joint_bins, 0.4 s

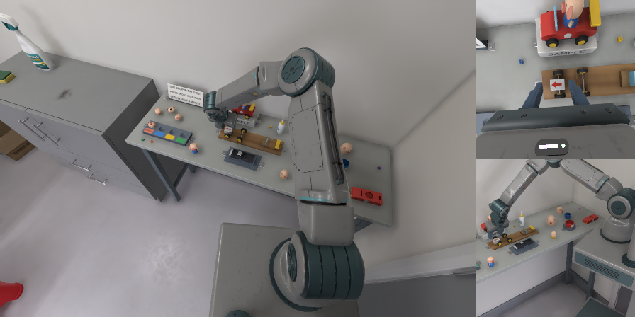R joints -3 62 42 92 93 -50 105, 632 257 69, 41 -11 -91, -26 -97 0, 52. Torso joints 590. Base. Camera -7 156 788, 54 4 -84, 8 -100 0

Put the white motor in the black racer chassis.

126 132 123 129 120 132 136 120 128 128 128 128
